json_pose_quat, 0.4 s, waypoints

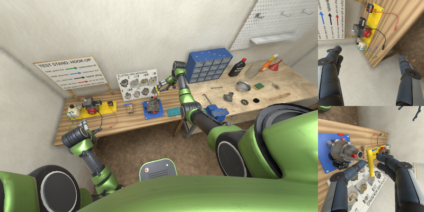R 668 -143 1158, -10 80 -59, -7 58 81, 25, tips 0 -22 146, 12 21 147, -12 21 147. L 425 385 1148, 69 33 -65, -58 -28 -76, 126, tips 0 75 145, 12 -74 147, -12 -74 147. Base. Head -12 58. Camera 101 -14 1834, 52 -11 -85, -21 -98 0
{"right": {"position": [0.668, -0.143, 1.158], "rotation": [0.028, 0.053, -0.889, -0.454], "gripper": 0.025, "thumb": [0.000, -0.022, 0.146], "index": [0.012, 0.021, 0.147], "middle": [-0.012, 0.021, 0.147]}, "left": {"position": [0.425, 0.385, 1.148], "rotation": [0.356, -0.768, 0.483, -0.225], "gripper": 0.126, "thumb": [0.000, 0.075, 0.145], "index": [0.012, -0.074, 0.147], "middle": [-0.012, -0.074, 0.147]}, "base": [0.000, 0.000, 0.000], "head": [-0.208, 1.014]}

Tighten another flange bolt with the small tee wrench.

{"right": {"position": [0.668, -0.131, 1.145], "rotation": [0.027, 0.054, -0.889, -0.453], "gripper": 0.026, "middle": [-0.012, 0.021, 0.146]}, "left": {"rotation": [0.355, -0.768, 0.483, -0.225]}}
